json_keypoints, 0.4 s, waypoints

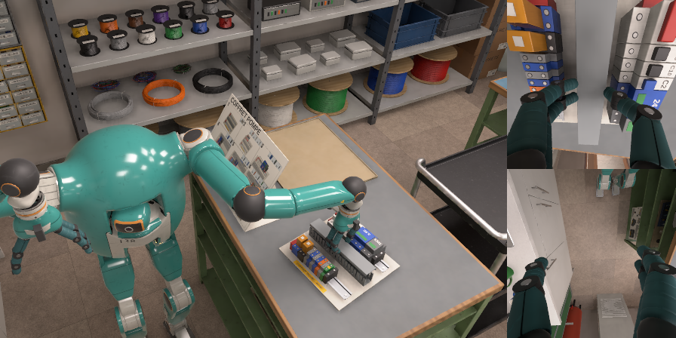R 377 -225 385, 0 0 -100, 0 100 0, 126, tips 0 -75 146, 12 74 147, -12 74 147. L 436 550 76, 1 0 -100, -17 99 0, 36, tips 0 26 145, 12 -27 146, -12 -27 146. Base. Camera 1123 -130 1215, -66 35 -67, 45 89 2
{"right": {"points": [377.2, -225.2, 505.4, 377.3, -298.2, 385.3, 377.4, -152.1, 385.5], "thumb": [0.0, -74.9, 145.6], "index": [11.5, 73.6, 146.7], "middle": [-11.5, 73.6, 146.7]}, "left": {"points": [434.0, 550.0, 195.9, 430.9, 577.9, 75.9, 440.5, 522.9, 75.9], "thumb": [0.0, 26.2, 144.8], "index": [11.5, -26.7, 146.1], "middle": [-11.5, -26.7, 146.3]}, "base": [0.0, 0.0, 0.000]}

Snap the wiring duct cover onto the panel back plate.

{"right": {"points": [377.1, -225.2, 505.3, 377.3, -298.1, 385.3, 377.3, -152.0, 385.4]}, "left": {"points": [435.4, 549.8, 192.3, 432.2, 570.6, 72.4, 439.2, 529.9, 72.3], "thumb": [0.0, 1.2, 134.9], "index": [11.5, -7.1, 140.5], "middle": [-11.5, -6.1, 139.9]}, "base": [-0.1, 0.0, 0.000]}
